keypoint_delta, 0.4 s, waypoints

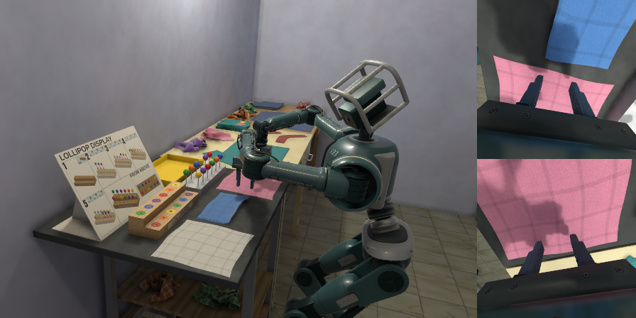R 129 618 1651, 0 100 0, -95 0 30, 49. L 69 617 1462, 1 100 0, -95 1 30, 49. Base. Camera 659, 2 33 94, 100 -7 0

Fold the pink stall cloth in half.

R500519510500500500500500500 L500520509501500501501500501 B500500500
